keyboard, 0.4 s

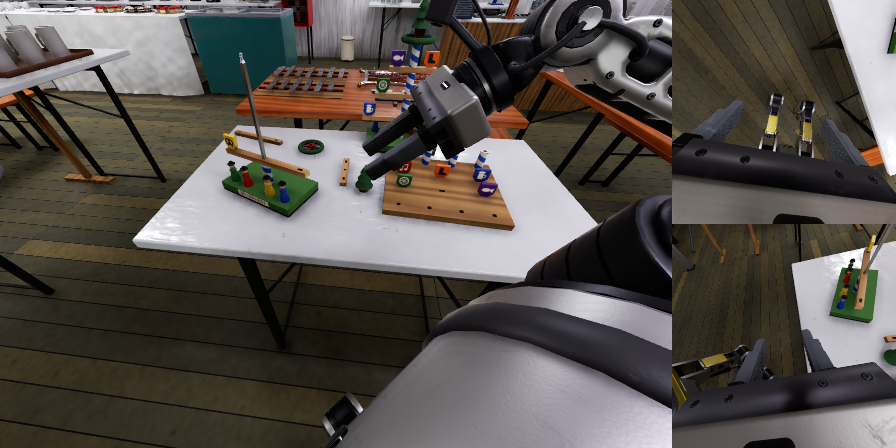R 51 171 296, -76 64 3, 4 0 100, 49. L -305 97 121, 0 100 0, 79 0 61, 110. Base. Head -38 45. Camera 451, 0 71 71, 100 0 0

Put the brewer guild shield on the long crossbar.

R> d1 s1 L> d1 B 23 -3 -11.2
